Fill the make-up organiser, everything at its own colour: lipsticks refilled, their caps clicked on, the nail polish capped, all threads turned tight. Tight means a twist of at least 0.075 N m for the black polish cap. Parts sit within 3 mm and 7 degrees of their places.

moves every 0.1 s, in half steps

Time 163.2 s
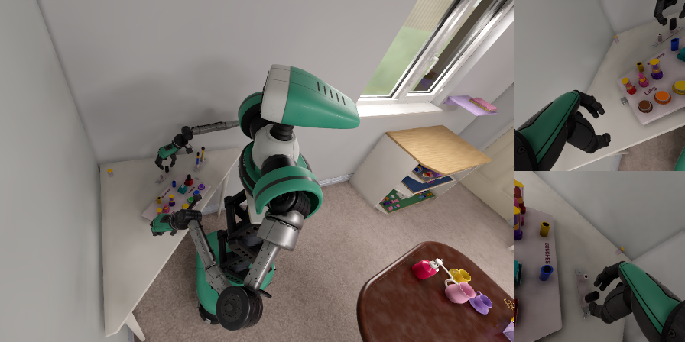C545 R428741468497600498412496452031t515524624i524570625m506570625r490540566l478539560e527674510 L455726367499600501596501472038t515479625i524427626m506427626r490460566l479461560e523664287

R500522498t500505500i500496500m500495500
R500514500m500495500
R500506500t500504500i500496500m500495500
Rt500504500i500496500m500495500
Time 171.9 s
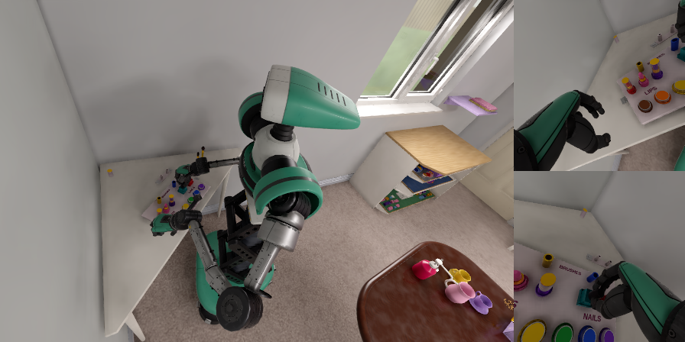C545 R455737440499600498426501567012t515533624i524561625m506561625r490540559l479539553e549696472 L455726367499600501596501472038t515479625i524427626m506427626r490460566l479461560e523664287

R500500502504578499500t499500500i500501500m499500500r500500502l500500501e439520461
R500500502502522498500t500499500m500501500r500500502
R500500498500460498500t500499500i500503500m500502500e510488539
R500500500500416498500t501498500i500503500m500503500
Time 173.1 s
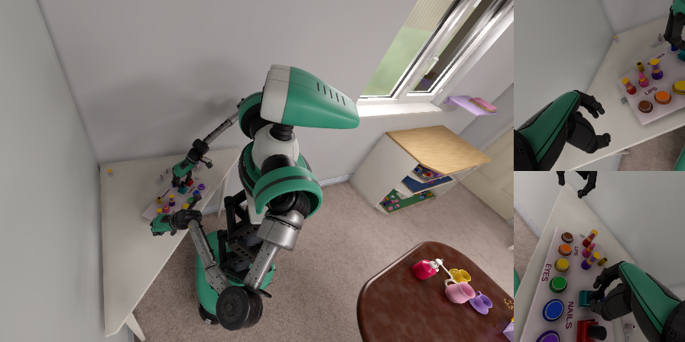C545 R455737439500600500432500427021t515529624i524565625m506565625r490540564l479539557e522661518 L455726367499600501596501472038t515479625i524427626m506427626r490460566l479461560e523664287

R497498504498422500500r500500502l500500502
R497498504498424500500
R498498502498424500500t500501500m500499500
R498496498498428500500t500505500i500496500m500495500r500500501l500500501
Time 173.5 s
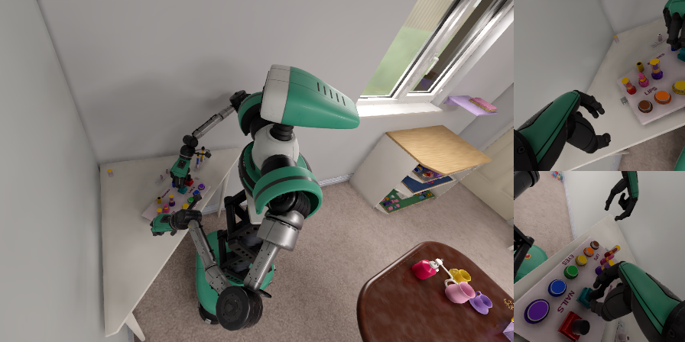C545 R455737439499600500480500402021t515529624i524565625m506565625r490540565l479539559e512655519 L455726367499600501596501472038t515479625i524427626m506427626r490460566l479461560e523664287

R499496496498436500500
R501498496498458498500t500505500m500495500
R500500498498482498500t500499500i500496500m500499500
R500500500500496500500
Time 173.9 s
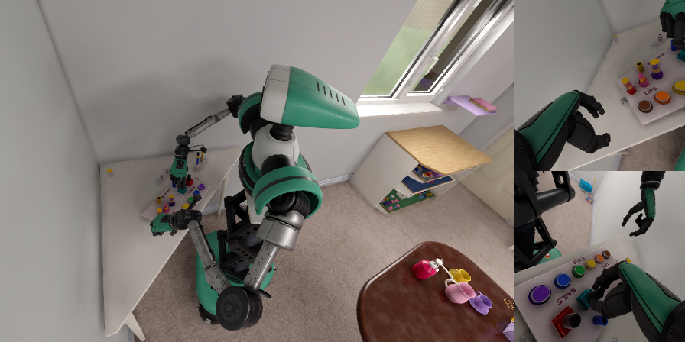C545 R455737439500600499505499400015t516531625i524561625m506561626r490540566l478539560e508660516 L455726367499600501596501472038t515479625i524427626m506427626r490460566l479461560e523664287

Ri500496500
Rt500506499i499500500m500498499
R500500500500520500500t500512497i499498499m500495498r500501498l501501498
R500500500500550500500r500500497
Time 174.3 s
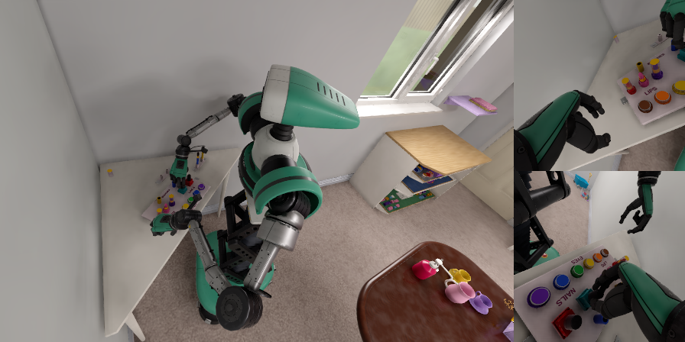C545 R455737439500600499495499400013t515532624i524560625m507561625r490540565l479539559e509659516 L455726367499600501596501472038t515479625i524427626m506427626r490460566l479461560e523664287

R502502500500572500500t501511497i499495498m499494498l501501497e530476521
R502502498500582500500t501512496i499494498m499493497r500500497e549500512
R503500495500586500500t502514496i499493498m499492497r500500497l500500498e572538497
R501500494500590500500t502516495l500500498e595570477
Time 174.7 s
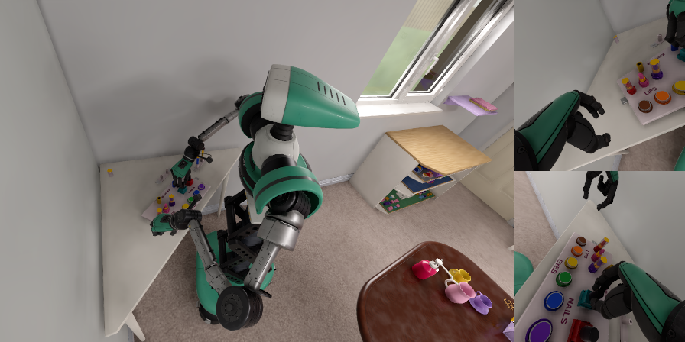C545 R455737438501600499440500420012t515533624i524559625m506560625r491540562l479540556e519659519 L455726367499600501596501472038t515479625i524427626m506427626r490460566l479461560e523664287

R500502500500596500500r500500497l500500498
R500502502502606500500l500501498
R500502502502614500500r500500497l500501498
R500502502502620500500
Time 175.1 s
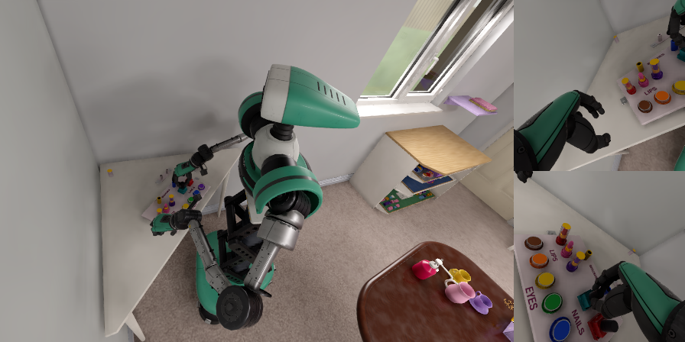C545 R455737439500600498401499485012t515533624i524559625m506560625r491540559l479541553e542680503 L455726367499600501596501472038t515479625i524427626m506427626r490460566l479461560e523664287

R500500502502622500500t502515495r499501498l500501498
R500500500502622498500e531574333
R500502498502620498500e480552373
R500500498502604498500t501507498i499497499m500496499e444536425
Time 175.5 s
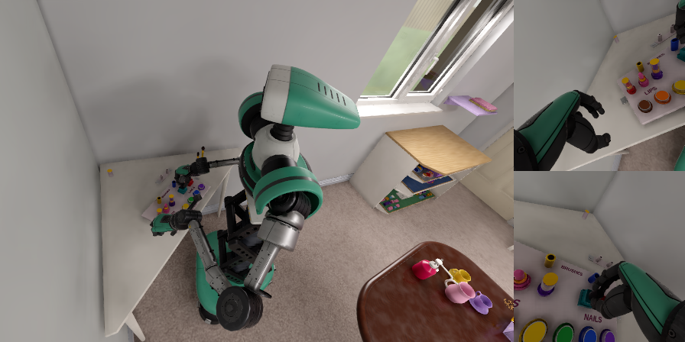C545 R455737440498600498424500565012t515533624i524560625m506560625r490541557l478542552e549695472 L455726367499600501596501472038t515479625i524427626m506427626r490460566l479461560e523664287

R500500500502580498500t500499500i500501500m500500501r501499501l500499501
R502500500502528498500t500499500m500501500e478508479
R502500498502466498500t500499500i500502500m500502500
R500500500500420498500t500499500i500502500m500503499
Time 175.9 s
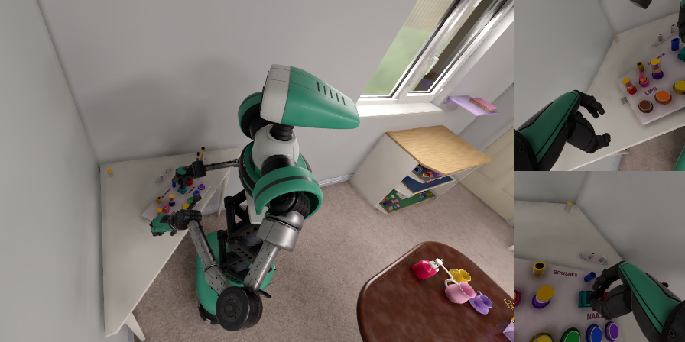C545 R455737440499600499427500569016t515531624i524561625m506562626r491540558l478541553e544697470 L455726367499600501596501472038t515479625i524427626m506427626r490460566l479461560e523664287

R502500500500396498500t500497500i500504500m500504500e504450636
R502500500500384500500t500497500i500503500m500503500
R500500500498380500500
R500500498498382500500i500501500r500500502l500500502e435392642
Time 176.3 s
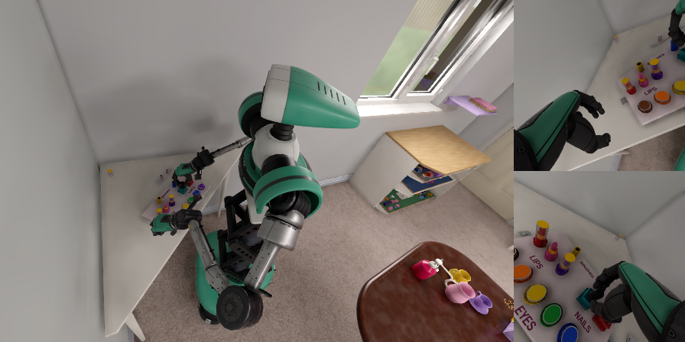C545 R455738439499600500400499504022t515528624i524565625m506565626r491540558l478541553e542684498 L455726367499600501596501472038t515479625i524427626m506427626r490460566l479461560e523664287

R500498498498382500500r499501505l500500503
R500498498498392500500l500499503
R500498502498408500500r500499503l500500503
R499498504498418500500r500499503
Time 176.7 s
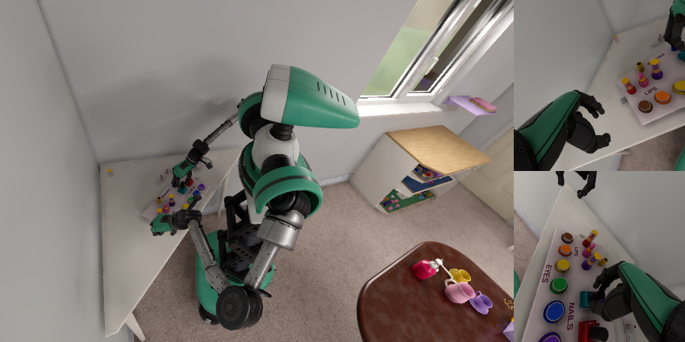C545 R455738438500600500426500433022t515528624i524565625m506566626r490540563l478540556e522661518 L455726367499600501596501472038t515479625i524427626m506427626r490460566l479461560e523664287

R497498505498422500500r500500502
R497498504498424500500r500501502l501499503
R498498502498426500500l501500501e470512488
R498498498498428500500t500505500i500495500m501494500r500500501l501499502
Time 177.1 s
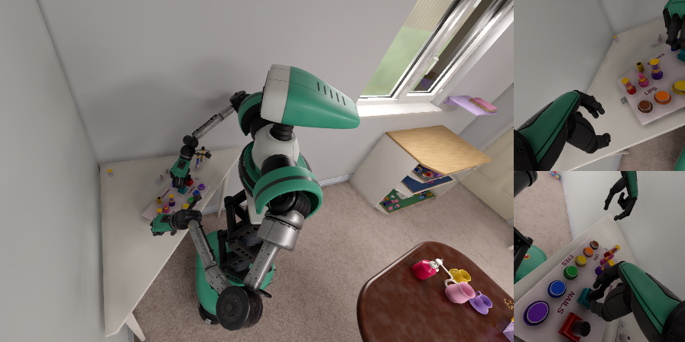C545 R455738439500600500479500402022t515528624i524565625m506566626r490540565l479540559e512655519 L455726367499600501596501472038t515479625i524427626m506427626r490460566l479461560e523664287

R501498496498434498500
R500496498498466500500t500505500i500495500m500494500
R500498500500520500500t500500499i500495500m500499499
R500500502502562500500i500495500
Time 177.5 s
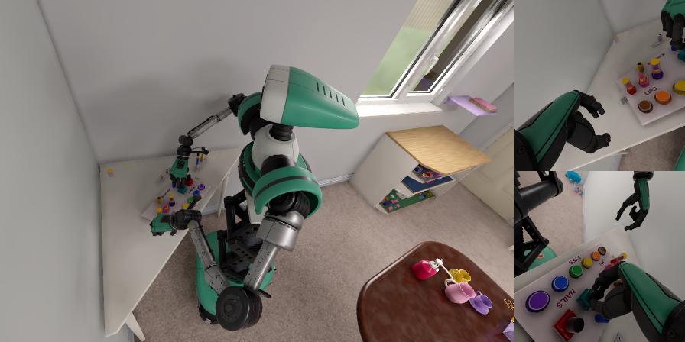C545 R455737439500600500487500401015t515530624i524559626m506561626r490540566l479539560e510658517 L455726367499600501596501472038t515479625i524427626m506427626r490460566l479461560e523664287

R502500500500580500500t500502500i500499500m500498499e541488517
R503500496498584500500t501509499i499499499m500495499r500500499l500500499e569526502
R503502495498590500500t502515496i499497498m499492497r500500497l500500497e589560484
R500500498502594500500t502518494i498494497m499491496
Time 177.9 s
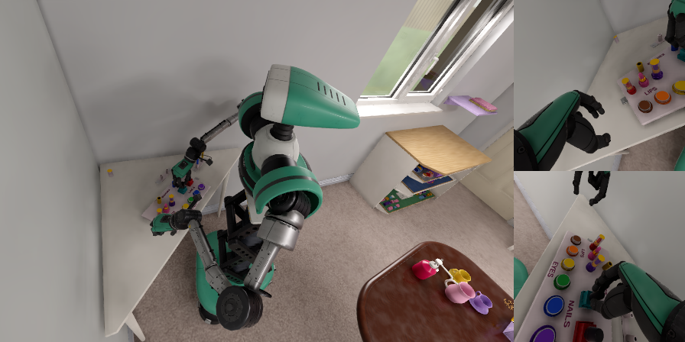C545 R455738438501600498431499428012t515532624i524558625m506561626r490540564l479539558e522662518 L455726367499600501596501472038t515479625i524427626m506427626r490460566l479461560e523664287

R498500500502600502500m499491496r500500497e617604429
R498500502502610502500t502516495i499494498m500490496r500500497l501501498
R499500504502618500500l501501498
R500500502502622498500r500500497l501501498e576598334
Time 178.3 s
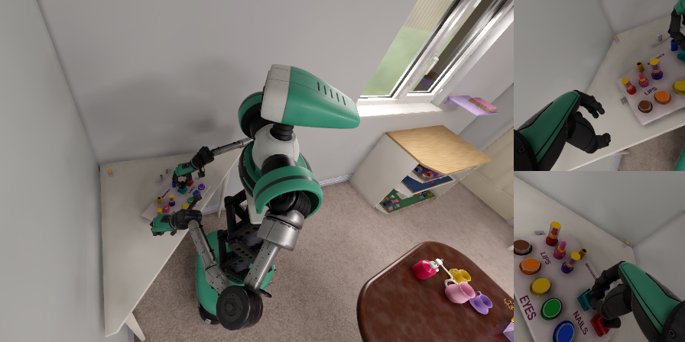C545 R455737439499600498401499488011t515533624i524558625m506561626r490540561l479540556e546684497 L455726367499600501596501472038t515479625i524427626m506427626r490460566l479461560e523664287

R500500500502622498500t501515495r500500497l500500498
R500500498502622498500e495558358
R501500496502612498500t501509498i499496499m499494498r500500499l500500499e449540414
R500498498502588498500t500502500i500499500m500499500r500500501l500500501e443526441
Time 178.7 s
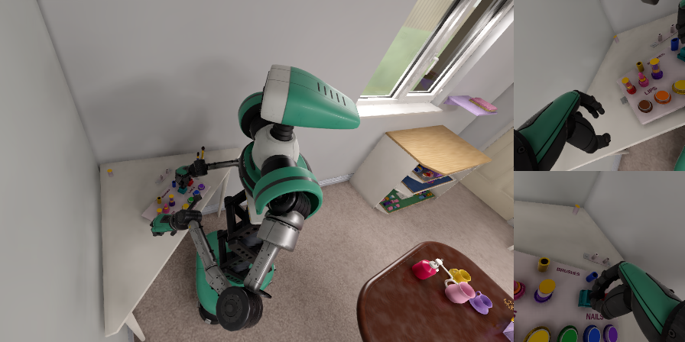C545 R455738440498600498432500573012t515532624i524558625m506561626r491540559l479540553e547697470 L455726367499600501596501472038t515479625i524427626m506427626r490460566l479461560e523664287

R500498500502548498500t500499500i500501500m500501500
R500500498502486498500t500499500i500502500m500502500
R500500498500432500500t500498500i500503500e510478586
R502500500500402500500t500498500i500503500m500502500
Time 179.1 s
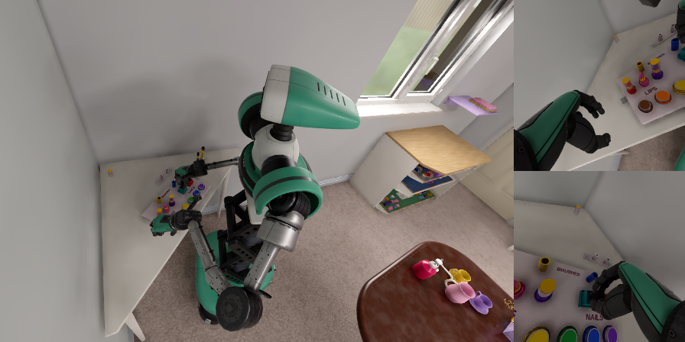C545 R455738440499600499420500560017t515530625i524560625m506563626r491540560l479540555e544696473 L455726367499600501596501472038t515479625i524427626m506427626r490460566l479461560e523664287

R502500500500388500500t500497500i500503500m500503500
R500500500500384500500e472420650
R500500498498384500500t500499500i500502500r500500501l501500501
R501498496498384498500i500502500m500501499r500500502l501499502
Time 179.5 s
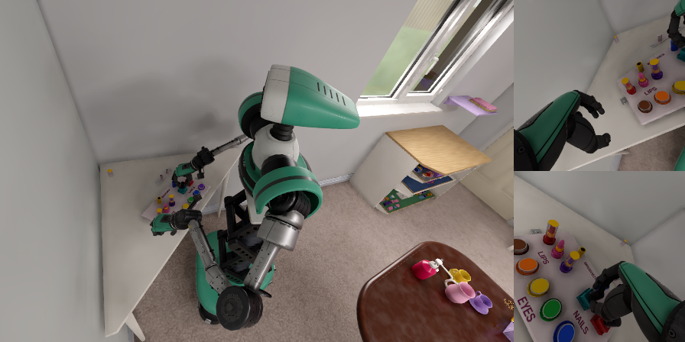C545 R455738439499600500402499481022t515528625i524563625m506566626r491540561l479540555e540681502 L455726367499600501596501472038t515479625i524427626m506427626r490460566l479461560e523664287

R501498496498388500500i500502500m500500499l501499503
R500498500498398500500i500502500r500500502l500499503
R499498504498410500500r500500502
R499498506498418500500l500500502
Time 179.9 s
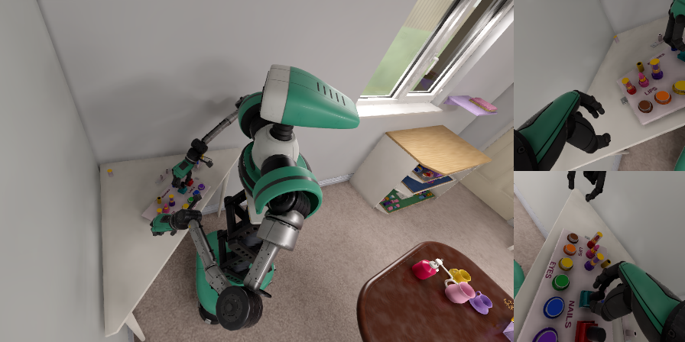C545 R455738438500600500438500421023t515528625i524565625m506566625r491540563l479539558e520659519 L455726367499600501596501472038t515479625i524427626m506427626r490460566l479461560e523664287

R497498505498422500500r500500502
R498498502498424500500t500502500r499500502
R498496498498428500500t500506500i500496500m500495500l500500501
R500496498498434500500
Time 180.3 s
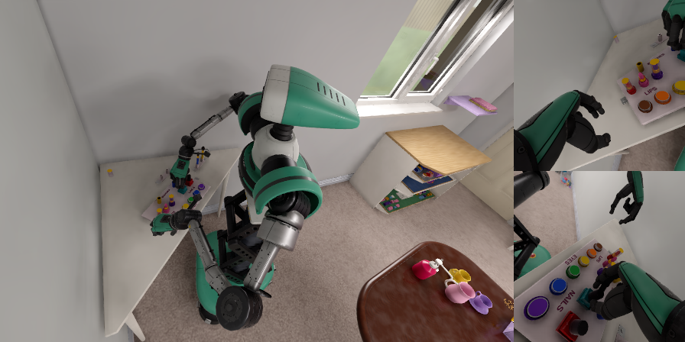C545 R455738439500600500487500401018t515531625i524564625m506564625r490540565l479539560e511657518 L455726367499600501596501472038t515479625i524427626m506427626r490460566l479461560e523664287

R500498498498454498500t500506500m500495500
Rt500501500i500496500m500499500
R500500500500496500500i500496500
Ri500496500m500501500
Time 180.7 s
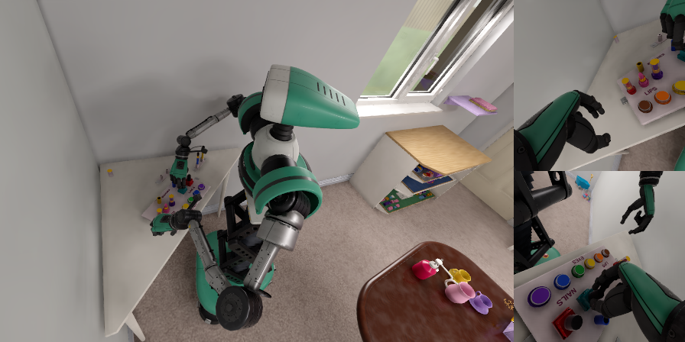C545 R455738439500600499502499400015t515531625i524560625m506562625r490540566l479539560e509659516 L455726367499600501596501472038t515479625i524427626m506427626r490460566l479461560e523664287

Rt500508498i499500500m500497499
Rt501515496i499498499m500494498r500501498l500500498
R500500500500518500500t501513496m500495498r500500497l501500497
R500500500500544500500t501512496i499495498m500494498
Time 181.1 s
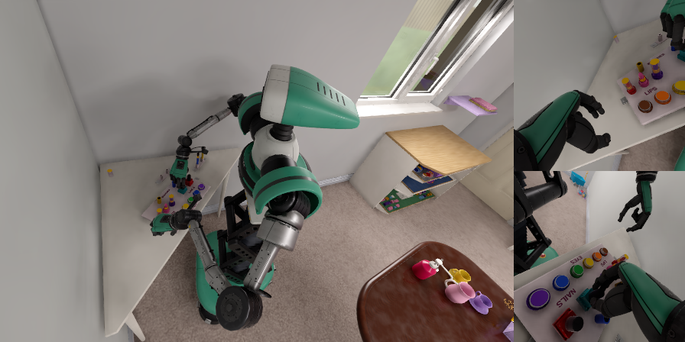C545 R455738438500600499493499400013t515534624i524561626m507562626r490540563l479539558e509659516 L455726367499600501596501472038t515479625i524427626m506427626r490460566l479461560e523664287

R500500500500568500500r500500497l501501497e529478518
R500500498500580500500t501512496i499494498m499493497r500500497e547500512
R503500496500584500500t501515496i499494498m499492497l500500498e574538497
R503500496500590500500t502517495i499493498r500501497l500500498e597572478
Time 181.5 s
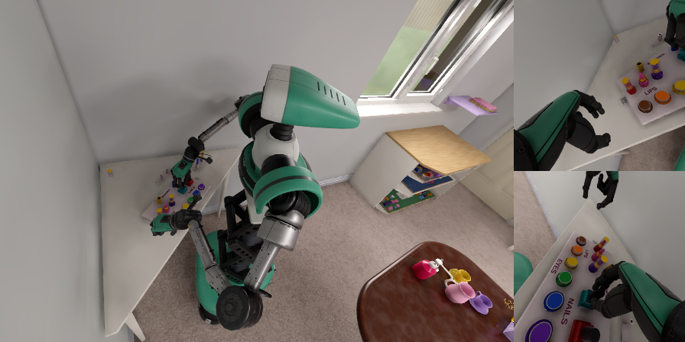C545 R455738438501600499440500420012t515534624i524560625m506562625r490540560l479540555e519659518 L455726367499600501596501472038t515479625i524427626m506427626r490460566l479461560e523664287

R500500500500596500500l500500498
R498502502502604502500m500491497r500501497l500501498
R500500502502612500500m500491496l500501498
R500500502502618500500
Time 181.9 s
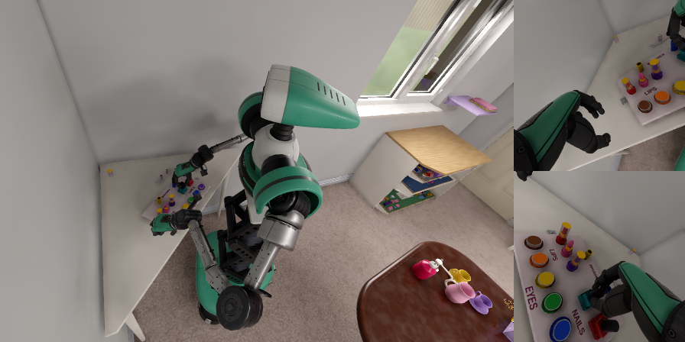C545 R455738439500600498401499485012t515534625i524560625m506562625r490541557l478541552e542680503 L455726367499600501596501472038t515479625i524427626m506427626r490460566l479461560e523664287

R500500500502618500500r500501499l500501498
R500500500502618498500e533570335
R500500498502618498500e479552375
R500500498502606498500t501508498i499496499m500496499e442534426
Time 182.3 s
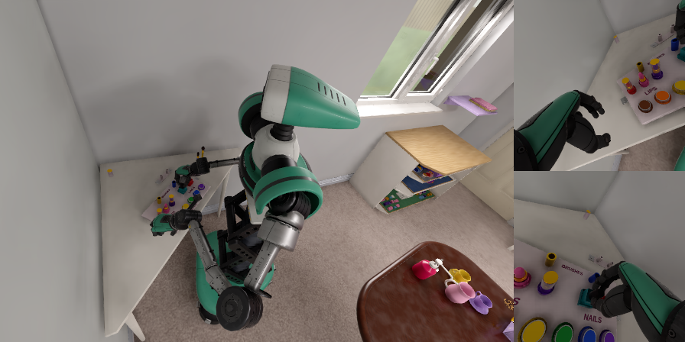C545 R455738440499600498417500556012t515534625i524560625m506562625r490542557l478542551e549695472 L455726367499600501596501472038t515479625i524427626m506427626r490460566l479461560e523664287

R500500500502584498500t499500500i500499500m500499500r500499500l500500501e434522464
Rt500499500i500501500m500501500
R500500498500490498500t500499500i500502500m500502500e488498526
R502500498500450498500t501499500i500503500m500502500
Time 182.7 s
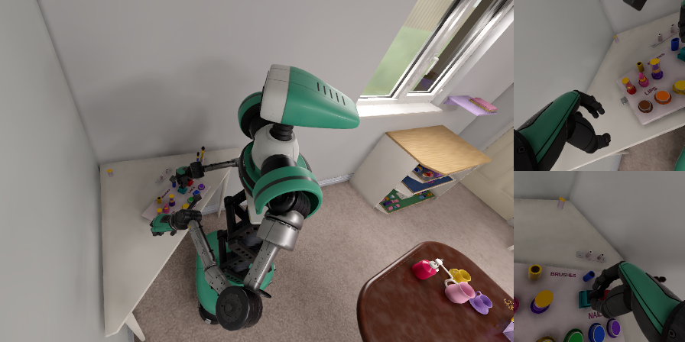C545 R455738440499600499435500576016t515532625i524562625m506564626r490541557l478542552e541698470 L455727367500600501596501472038t515479625i524427626m506427626r490460566l479461560e523664287

R502500500500430500500t501498500i500503500m500503500
R500500500500432500500t500503499i499495500m500498499r500499509l501497508
R500500500500446500500t500503499m500498499
R500500498500476500500t500502500m500499500r500500508
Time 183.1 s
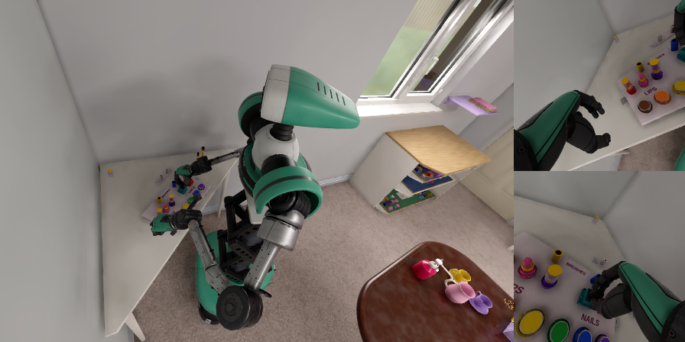C545 R455738440499600499410499544015t515532625i524561626m506563625r490539563l478539558e543692486 L455726367499600501596501472038t515479625i524427626m506427626r490460566l479461560e523664287

R500498498500514500500t500505499i500498499m500499500e497506485
R500500500498548500500t501511497i499496498m500496499r500501499l501501499
R500500500500570500500t502517494i499494497m499493497r500500497l501500497
R500500500500570500500t501507498i499496499m500497499r500500499l500500499
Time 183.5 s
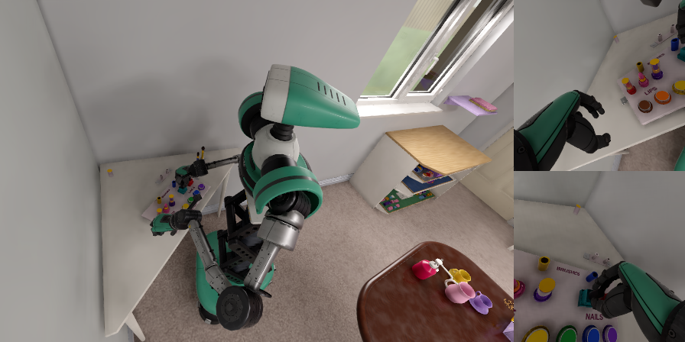C545 R455738440499600499426500567013t514534624i524560626m506562625r490540565l479539559e542695476 L455726367499600501596501472038t515479625i524427626m506427626r490460566l479461560e523664287

R500500500500556500500t500498501i500500501m500501501r500500501l500499501e484522431
R500500500502520500500t500496501i500500501m500502501r500500502
R500500500502468500500t501496501i500501500m500503500l500500501
R500500502500424500500t501497500i500502500m500503500
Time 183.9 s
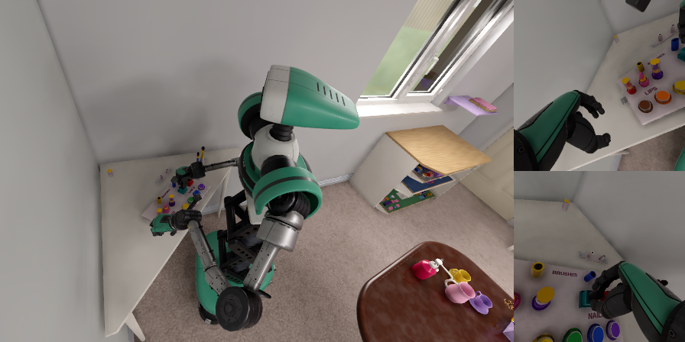C545 R455738440499600499430500571018t515530625i524561626m506565626r490540566l479538559e541697471 L455726367499600501596501472038t515479625i524427626m506427626r490460566l479461560e523664287

R502500502500402498500t500497500i500503500m500504500e506450628
R502498500500392500500t500497500i500504500m500502500
R500498498498388500500i500504500m500499500
R500500498498388500500t500500499i500502499
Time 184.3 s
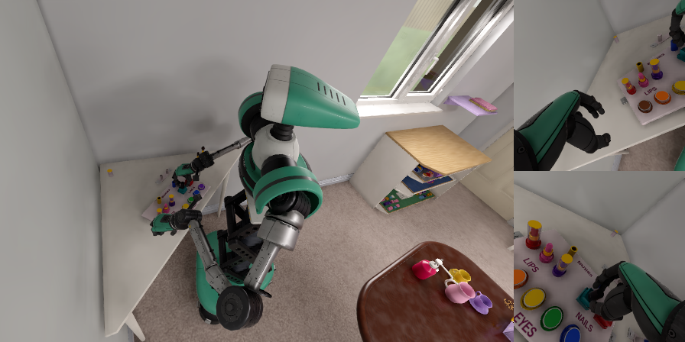C545 R455738439499600500400500502024t515527625i524566626m506566626r490540566l479539559e540685498 L455726367499600501596501472038t515479625i524427626m506427626r490460566l479461560e523664287

R500498498498388500500e424384619
R500498498498392500500
R500498500498402500500
R500498502498410500500
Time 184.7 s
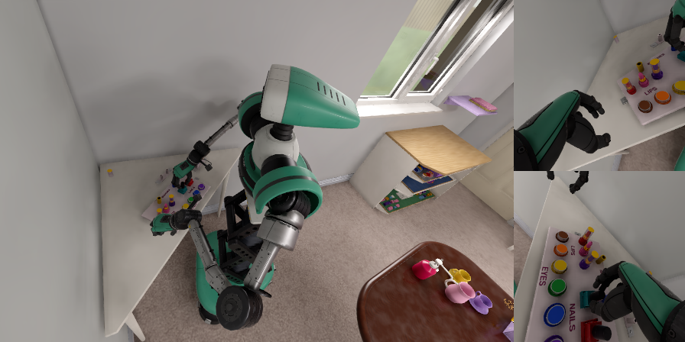C545 R455738438500600500420500439023t515528624i524566625m506565626r490540566l479539559e523662517 L455726367499600501596501472038t515479625i524427626m506427626r490460566l479461560e523664287

R499496504498418500500
R497496504498426500500
R498498502498428500500
R498498500498422500500
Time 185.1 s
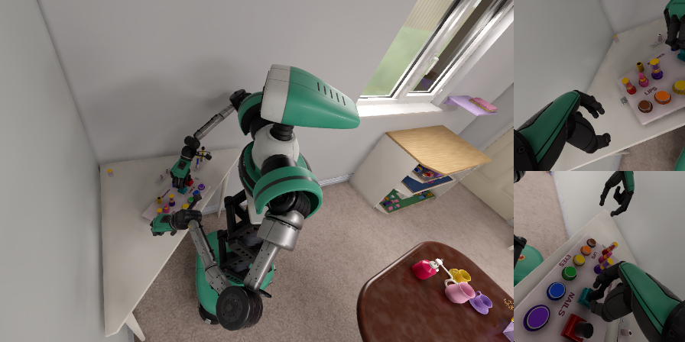C545 R455738439500600500472500404023t515528624i524566625m506565626r490540566l479539559e511654519 L455726367499600501596501472038t515479625i524427626m506427626r490460566l479461560e523664287

R500498498498414500500
R500498498498416500500t500504500i500495500m500494499
R500498498498430500500
Rt500504500i500495500m500494500
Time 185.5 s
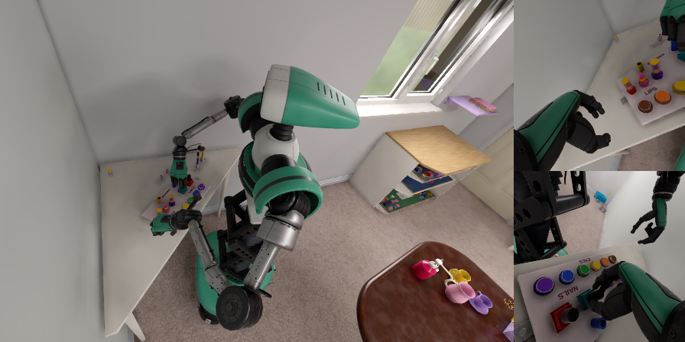C545 R455738438499600499525499403016t515530624i524562625m506561625r490540566l479539559e505661514 L455726367499600501596501472038t515479625i524427626m506427626r490460566l479461560e523664287

R500498500500512498500t500499500i500495500m500501500
R500500500500552498500i500495500m500501500
R500502502502580500500i500494500
R500502502502588502500t500504499i499498499m500498499
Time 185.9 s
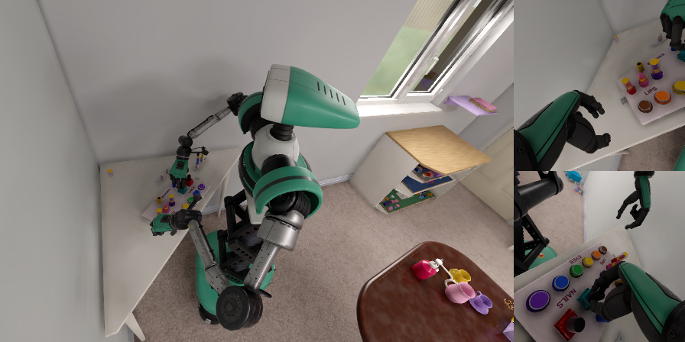C545 R455738439500600500484500401015t515529624i524557626m506562625r490540566l479539559e509657517 L455726367499600501596501472038t515479625i524427626m506427626r490460566l479461560e523664287

R502500500500584502500t501510498i499497498m500495498r500500499l500501499e534476522
R502498498498576500500t502515496i498496497m500492497r500500497l501500497e545506510
R500498498498564500500t502515496i499495498m499491497l501501497
R500498500500550502500r500500497
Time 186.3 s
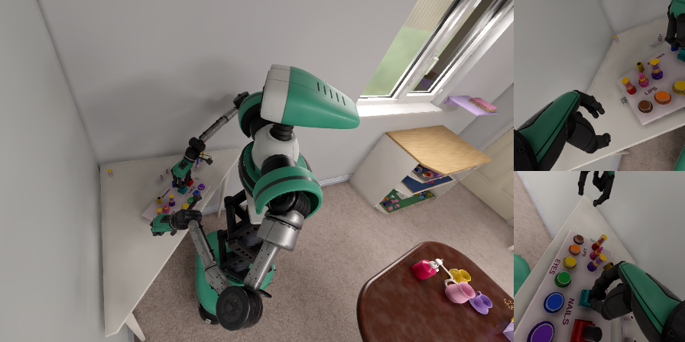C545 R455738439500600499438499421011t515532624i523556624m506561625r490540563l479539557e517656520 L455726367499600501596501472038t515479625i524427626m506427626r490460566l479461560e523664287

R498500500500528502500r500500497l501501497
Rm500491496
Rt500509497i499498499m500493497r500500497
Rr500500497l500500498
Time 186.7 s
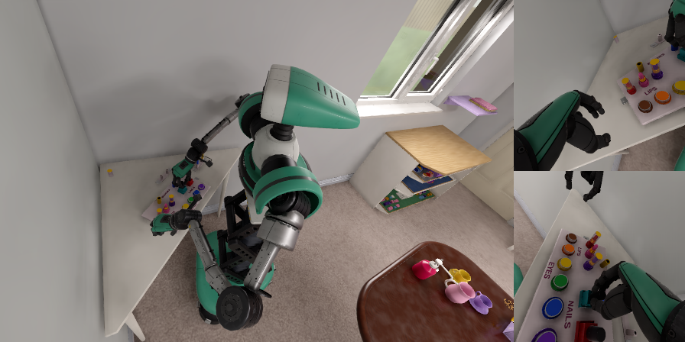C545 R455738438500600499432499427011t515532624i523555624m506561625r491540560l479540554e519658519 L455726367499600501596501472038t515479625i524427626m506427626r490460566l479461560e523664287

Rl500500498
R502498500500506500500t501512496i499496499m500491496r499501498l500500498
R502498500500516500500t501513496l500501498
R500500500500524500500r499501499
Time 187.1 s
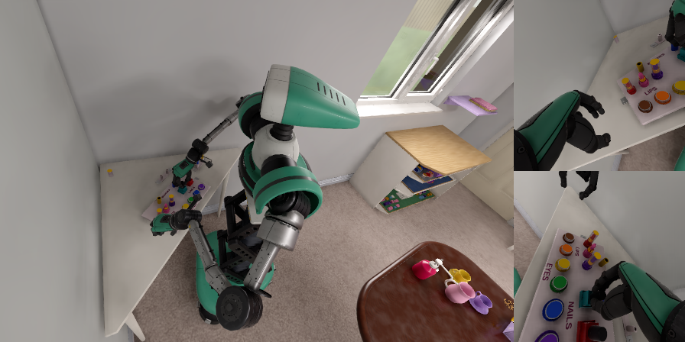C545 R455738439500600498427499432011t515532624i523555624m506561625r490541558l479541552e521659519 L455726367499600501596501472038t515479625i524427626m506427626r490460566l479461560e523664287

R500500500500526500500r500501499l500501499
R500500502502526500500
R500498502502526500500
R500498500500526500500t500513496r500501499l500501500
